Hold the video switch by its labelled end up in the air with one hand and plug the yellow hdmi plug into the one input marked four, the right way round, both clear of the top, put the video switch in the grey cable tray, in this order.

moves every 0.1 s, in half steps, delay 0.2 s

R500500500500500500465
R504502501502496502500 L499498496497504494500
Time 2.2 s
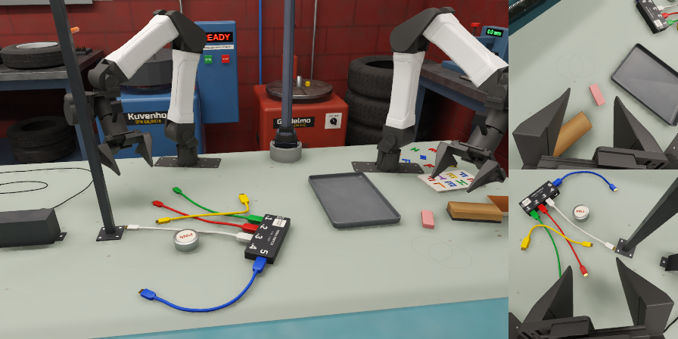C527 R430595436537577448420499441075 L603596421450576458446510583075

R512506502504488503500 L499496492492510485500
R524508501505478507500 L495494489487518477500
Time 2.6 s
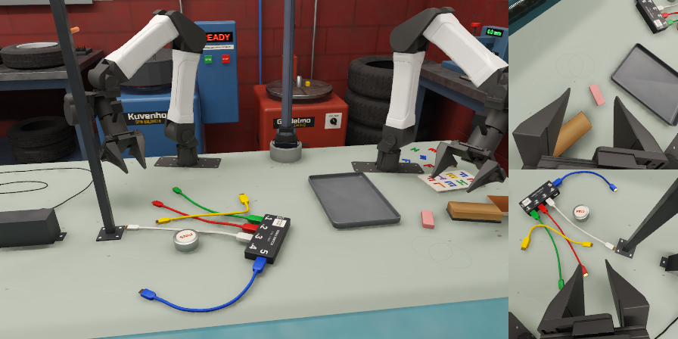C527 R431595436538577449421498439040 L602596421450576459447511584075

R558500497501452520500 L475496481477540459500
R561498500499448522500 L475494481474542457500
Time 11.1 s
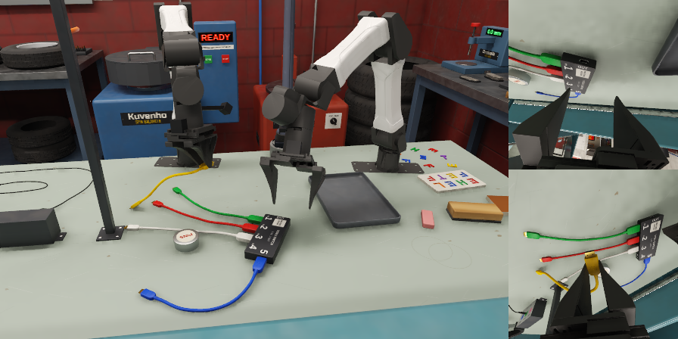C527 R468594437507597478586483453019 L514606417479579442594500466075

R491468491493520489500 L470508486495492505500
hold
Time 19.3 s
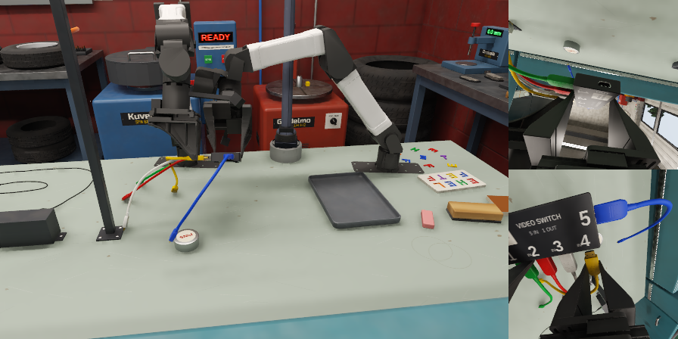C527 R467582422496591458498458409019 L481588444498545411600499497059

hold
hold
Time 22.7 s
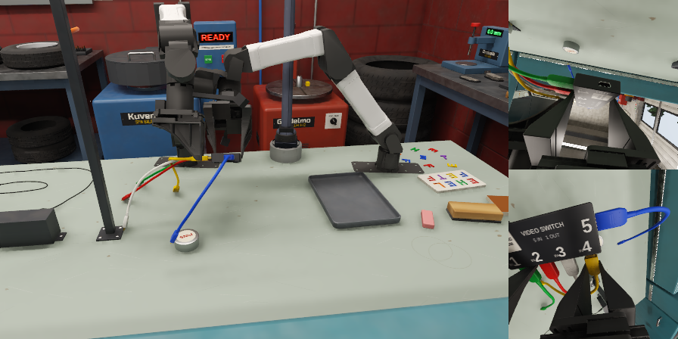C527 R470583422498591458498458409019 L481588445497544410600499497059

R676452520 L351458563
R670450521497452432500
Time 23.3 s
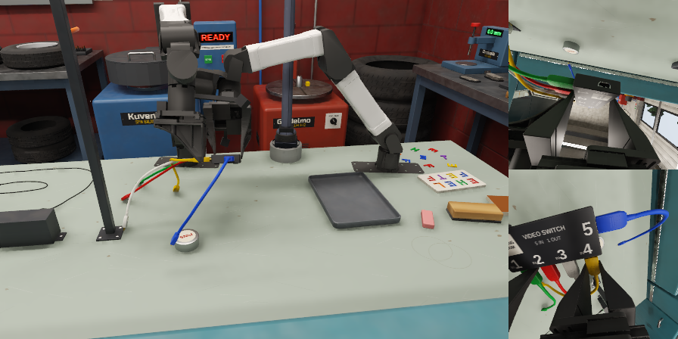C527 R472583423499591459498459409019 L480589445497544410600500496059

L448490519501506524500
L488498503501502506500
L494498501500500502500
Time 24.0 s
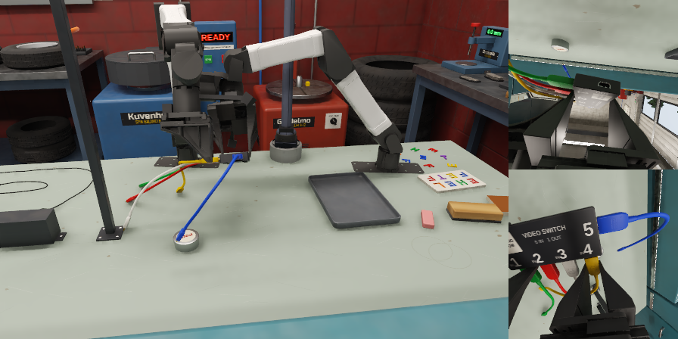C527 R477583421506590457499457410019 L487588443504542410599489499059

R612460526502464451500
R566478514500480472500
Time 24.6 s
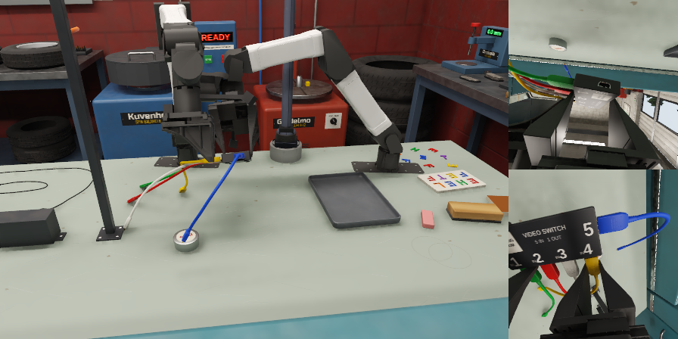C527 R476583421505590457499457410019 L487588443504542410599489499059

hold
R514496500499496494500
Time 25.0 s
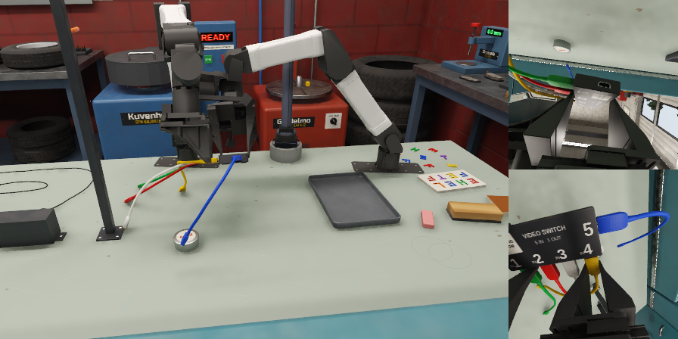C527 R474583421502591458498458409019 L485589444502544410600492499059

hold
R534488502498492486500 L467484508496504517500
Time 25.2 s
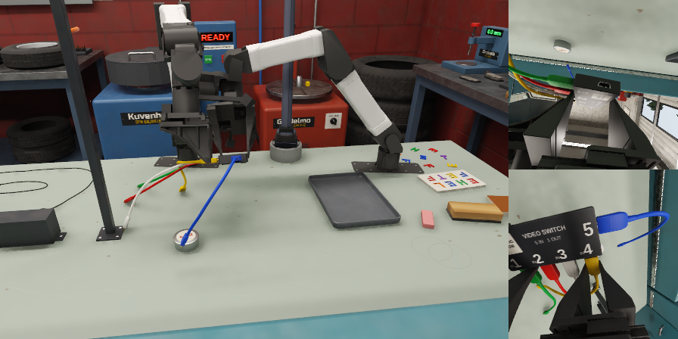C527 R474583421502591458498458409019 L485589444502544410600492499059

R553480503497488480500 L469474508494504519500
R577470506496482472500 L459470513495506525500
R602458509495476462500 L446466521496508533500
R627444512496470454500 L433464531499510540500
R649432515495462444500 L418460541500512548500
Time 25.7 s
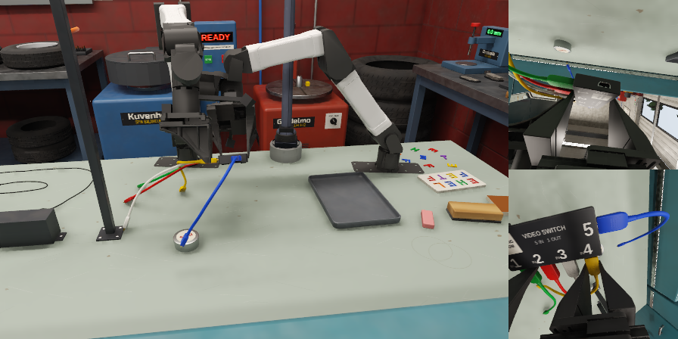C527 R475583421502591458498458409019 L485589444502544410600492499059

R670418519494456434500 L403458548503516556500
R690404522493448426500 L386456557504518564500
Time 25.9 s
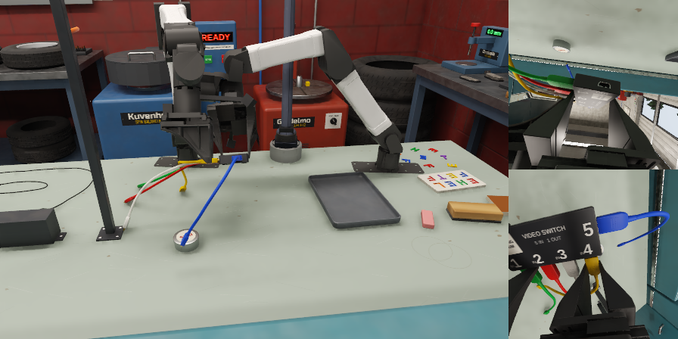C527 R476583422502591458498458409019 L486589444502543410600492499059

R705394529492442418500 L369454567507522572500
R720384535493436410500 L348454576510524579500
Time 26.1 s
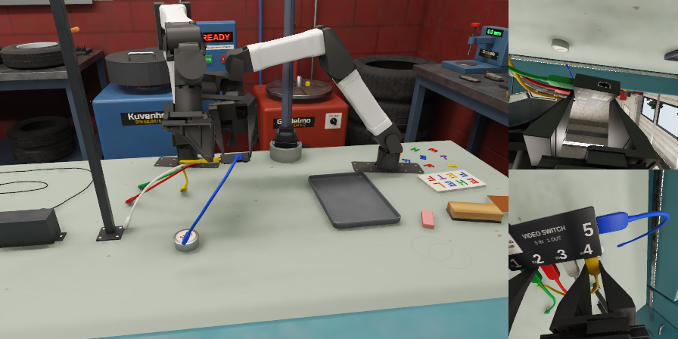C527 R477582422503591458498458409019 L487588444502543410600492499059

R729376542492432404500 L329454584511526587500
R738368549491426398500 L314452590514530591500
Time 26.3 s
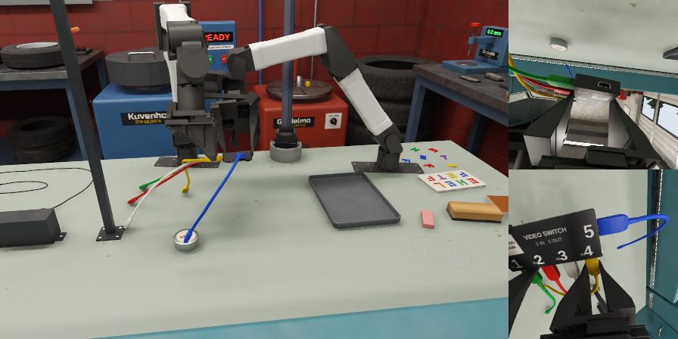C527 R479582422505590458499458409019 L487587444502543410600492498059

R738368549491424398500 L310454593514530593500
R734370547489426399500 L314454590514528591500
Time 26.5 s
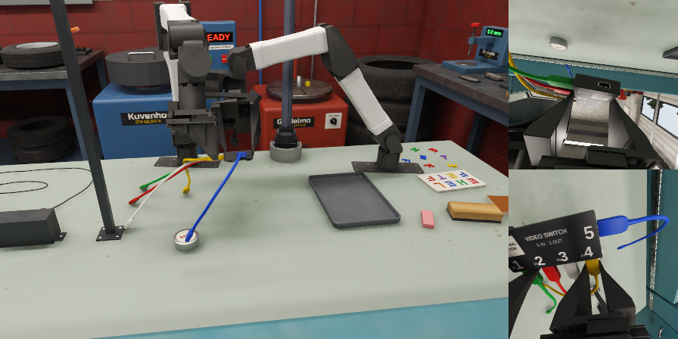C527 R480581422506591458499458409019 L487587444502543410600492498059

R719380541490432406500 L327456582511526585500
R699392531491440414500 L344458572510522577500
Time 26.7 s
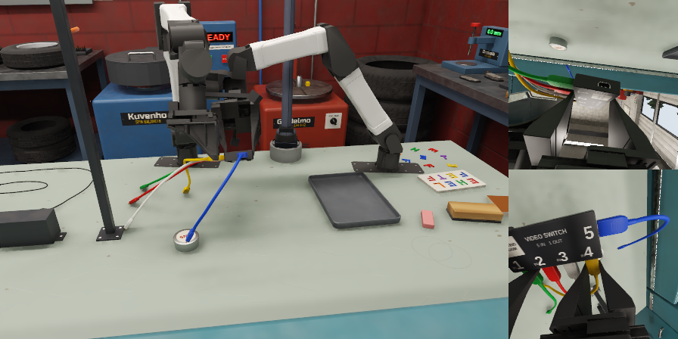C527 R480581422506591458499458409019 L487587444502543410600492498059

R680404524492446422500 L361462562507520572500
R662414518493454432500 L378464554506518564500
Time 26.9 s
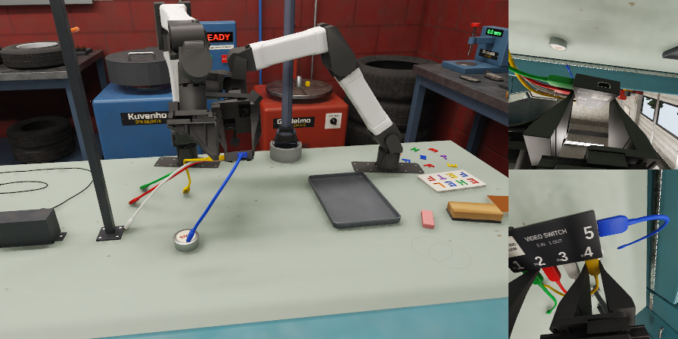C527 R480582422506591458499458409019 L487587444502543410600492498059

R641426514494460440500 L395466544503514556500
R622436511495466448500 L412466537502512548500
R602446507494474456500 L429466529501510540500
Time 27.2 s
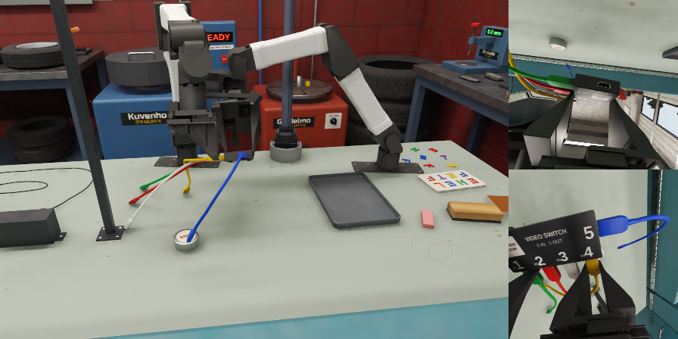C527 R480582422505591458499458409019 L488587444502543410600492498059

R581456506495480464500 L446466521498508534500
R561466504496486472500 L463464513497504527500
R541474503500492482500 L481464506496502519500
R520482501501498490500 L498462498493500511500
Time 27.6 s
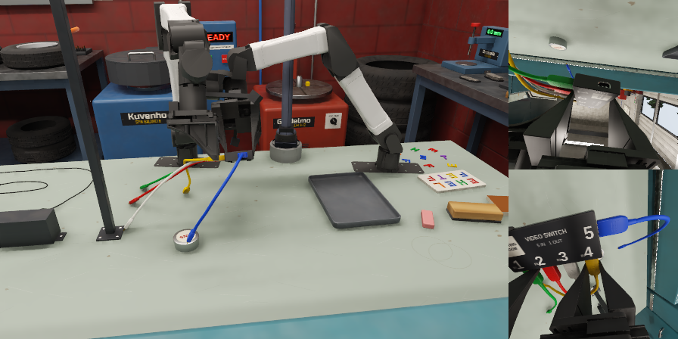C527 R478582421503591458498458409019 L489588444503543410600491499059

R500490502502502498500 L513460492493498505500
R480496504503508508500 L530456486492496497500
R467500506506512513500 L542456483489496491500
R483494506503508506500 L529458486492496497500
R505490507502502498500 L510460497493500505500
R513488506501500496500 L504460498493500507500
hold
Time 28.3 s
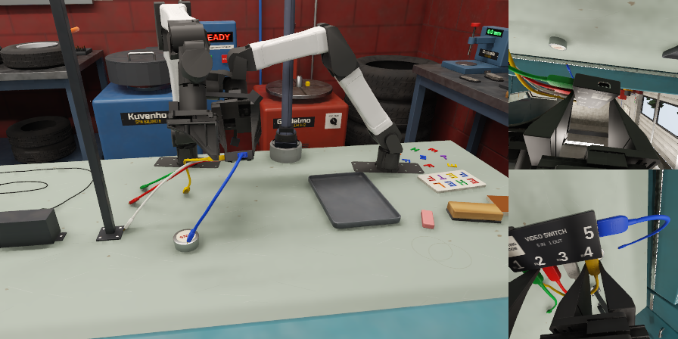C527 R478582421502591458498458409019 L489588443504543410600490499059

R509488505501500496500
R509488505
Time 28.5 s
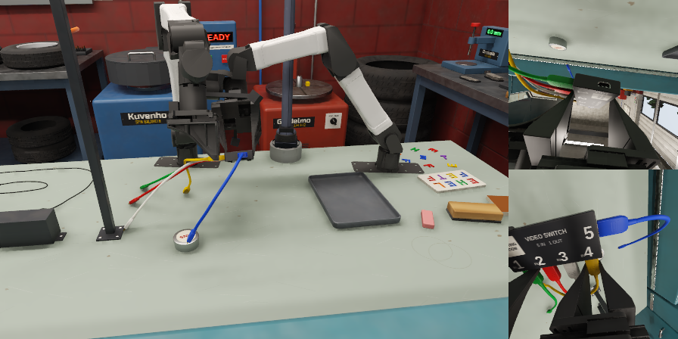C527 R478582421503591458498458409019 L489587444503543410600490499059

R509488505501500496510
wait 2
L505462495
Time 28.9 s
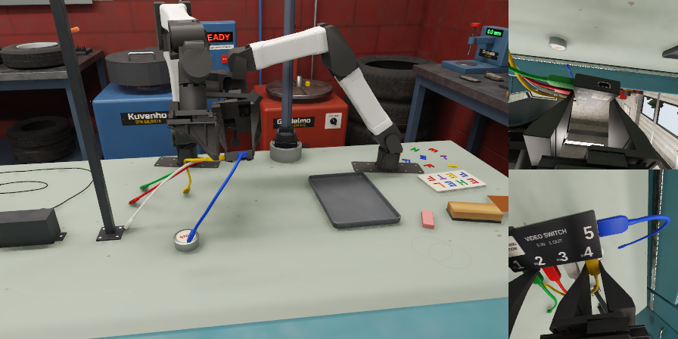C527 R478582421503591458498458409028 L489587444503543410600490499059

hold
hold
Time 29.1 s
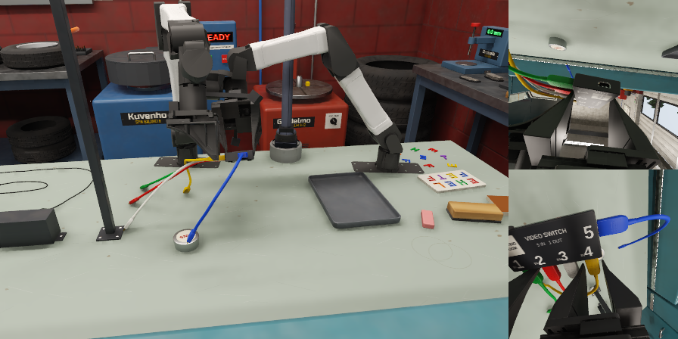C527 R478582422503591459498459409029 L489588444503543410600490499059

R501480508499500496500 L505464493
R494472513 L505466493
R486456520498498496500 L505466493493500505500
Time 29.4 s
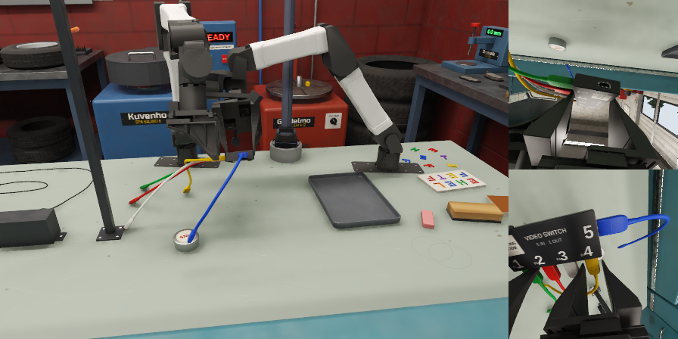C527 R478582422503591459498459409029 L489588444503543410599490499059

R477438527498496496500 L507466493493500507500
R468422536496494499500 L513464492495498511500
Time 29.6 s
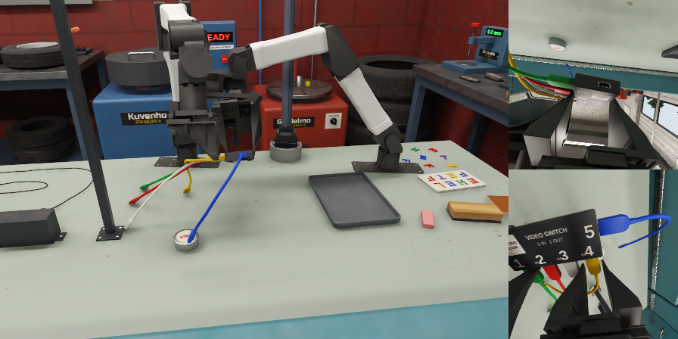C527 R478582422503591459498459409029 L489588444504543410599490499059

R461416543496490501500 L525458491498494518500
R464430549498486502500 L551440492501492526500
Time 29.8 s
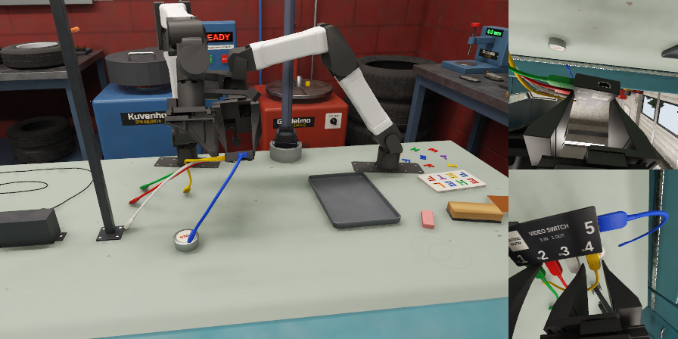C527 R476578423503591458498458409029 L490588444504543410599489499059

R470452548501480506500 L578416494504490534500
R475478541499476510500 L607398499505488542500
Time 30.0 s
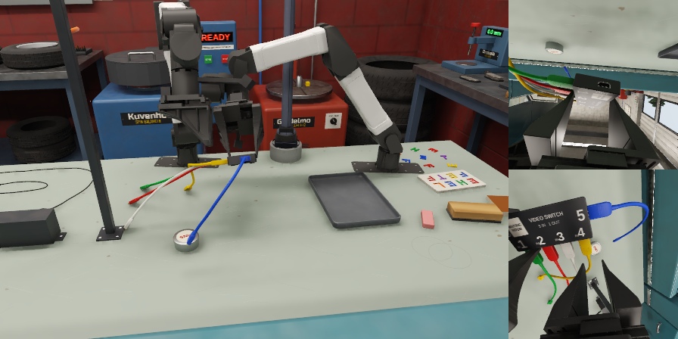C527 R473572424503590456499456410029 L492590444505545411599487499059

R482494531496472513500 L622390505507490543500
R485498522488468518500 L630398522509494541500
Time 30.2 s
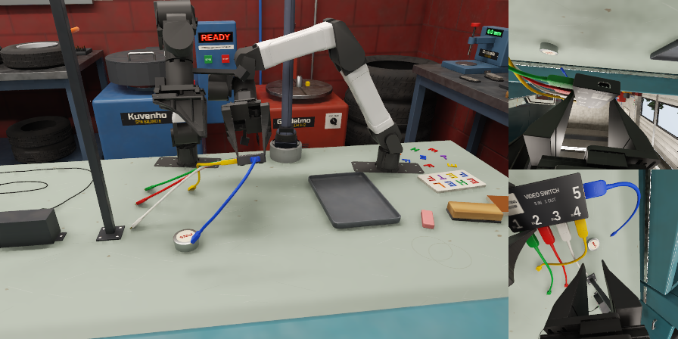C527 R470570427503590456502456410029 L500586445505548412600491500059

R486502520483468522500 L632412538512500535500
R488506520479468523500 L631428550514502534500
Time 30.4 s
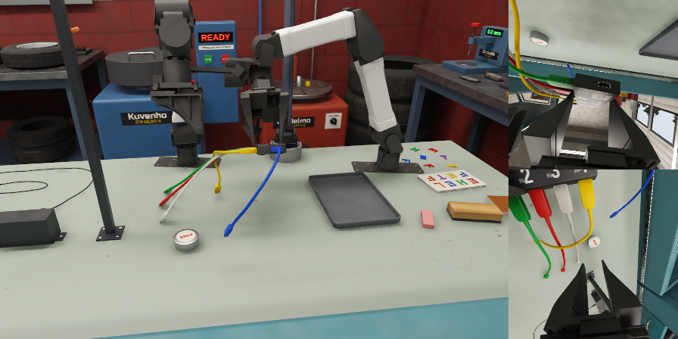C527 R469570428503589455509455411029 L510579446503551414600498502059

R490504513476468521500 L634444554516502534500
R493502511475470513500 L634464552518500532500
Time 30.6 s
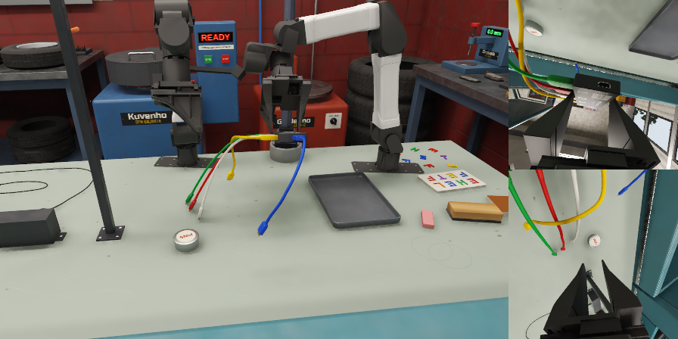C527 R469571431502588453517454413029 L519574450498554416600505501059

R499502510477472507500 L623488549520498530500
R501502508480476503500 L601526536521496520500
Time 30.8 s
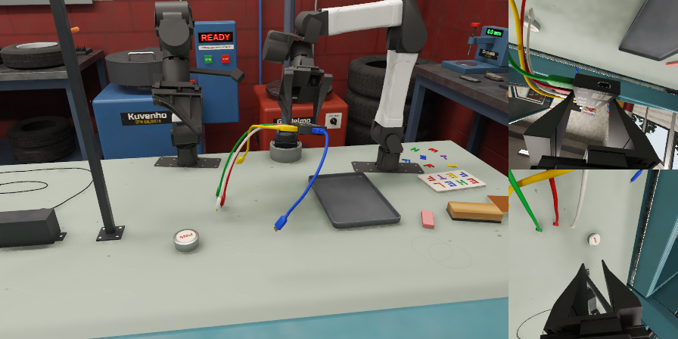C527 R468571432502587450524451416029 L529571454493558419599512500059

R502502504486480502500 L577566522523496507500
R502498500488484500500 L560602513526496495500
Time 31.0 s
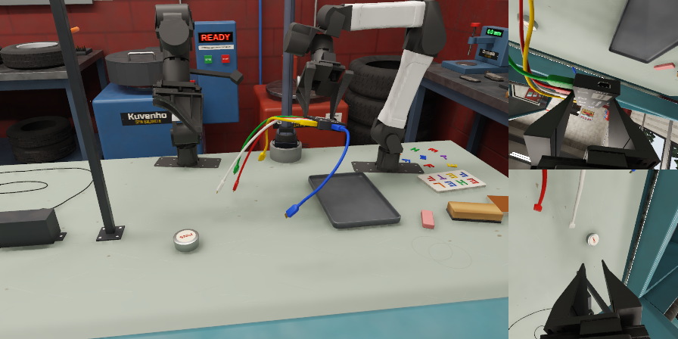C527 R468572434504585447529448419029 L539571457490561422599517500059

L550622510527496487500
R504496498492490499500 L541622507525498487500
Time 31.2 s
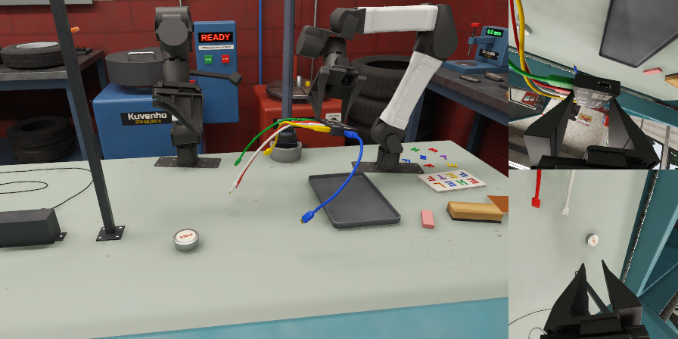C527 R468572434505584446532447421029 L545579459493567426599513502059

L535614510519500494500
R504496498 L529600506512502502500
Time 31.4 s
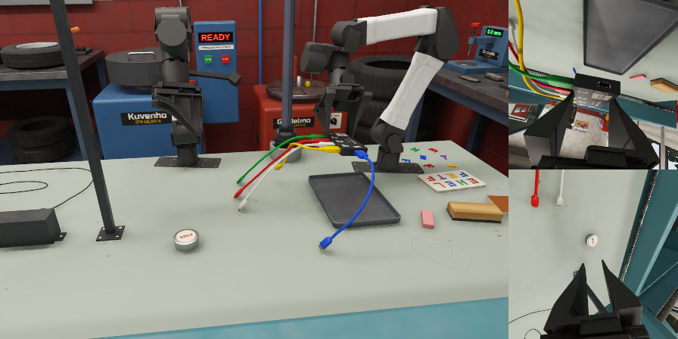C527 R468572434506583445533447422029 L551589460501572431600504505059

L525588503507502509500
R502496498494496499500 L514566498502502512500
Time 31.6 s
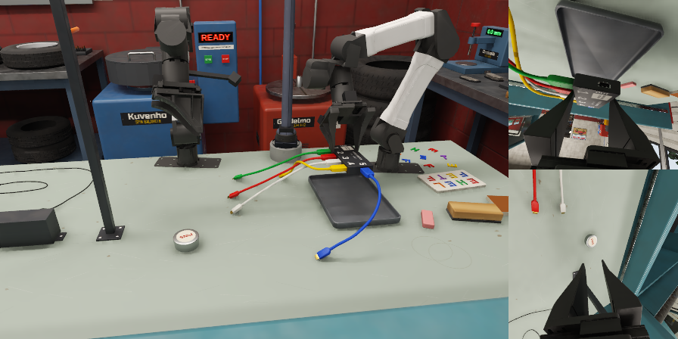C527 R468572434506583445534446423029 L555599461505576435600498505059

L501544494
L489522491
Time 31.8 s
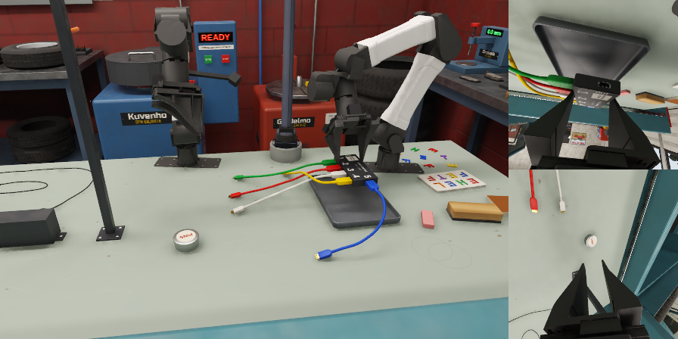C527 R468572434506583445534446423029 L559605462505578437600497505059

L480506488
hold
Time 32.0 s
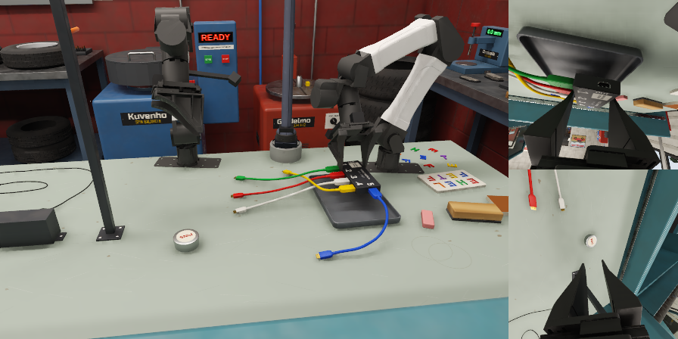C527 R468572434506583445534446423029 L560609462505578438600498505059

hold
hold
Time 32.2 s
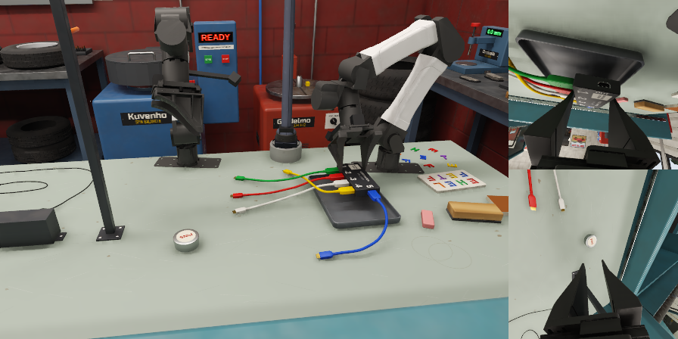C527 R468572434506583445535446423029 L560609462504578438600499504059

hold
hold
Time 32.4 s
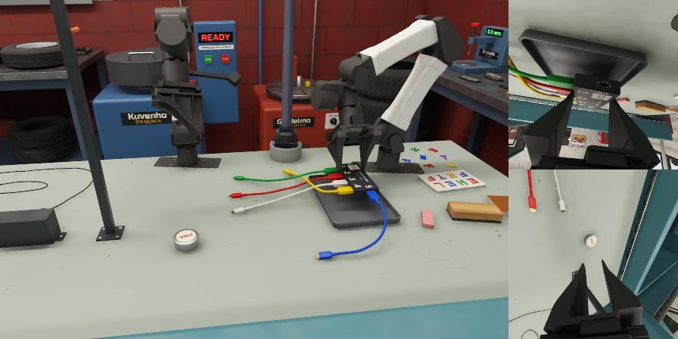C527 R468572434506583445535446423029 L559609462503578437600500504059

hold
L493498489489496511500
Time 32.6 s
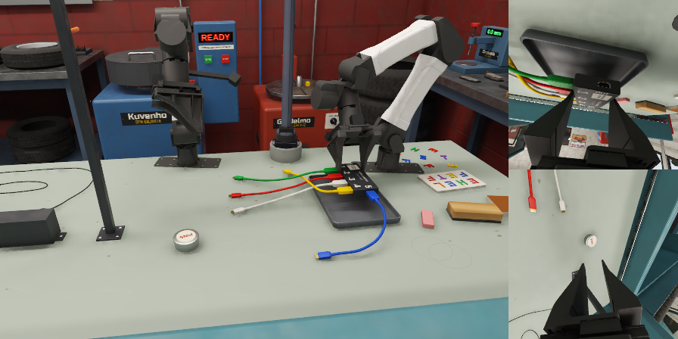C527 R468572434506583445535446423029 L559609462503578437600500504059

L494504487486494514500
L499516490
L501526490485494512500
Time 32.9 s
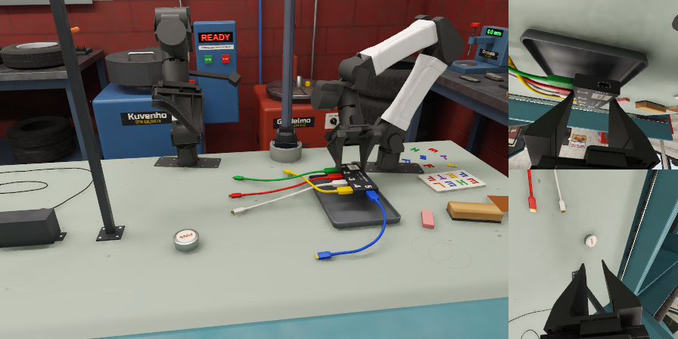C527 R468572434506583445535446423029 L559609462503578437600500504059

L501534490487496506500
L500538488488498502500
